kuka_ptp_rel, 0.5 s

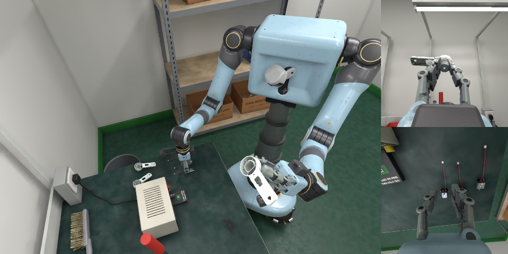R joints 16 13 95 13 -109 -124, 448 -315 40, 0 1 -100, -81 -58 0, 34. L joints 42 -11 77 114 -39 -101, 680 32 547, 51 -55 66, -70 -71 -5, 19. Torso joints 460. Camera 967 66 942, -60 -38 -70, -47 88 -8

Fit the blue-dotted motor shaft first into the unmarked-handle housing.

R: PTP_REL {A1 -0.86, A2 -0.74, A3 -3.47, A4 -0.98, A5 4.20, A6 -0.51}
L: GRIP(9.8)
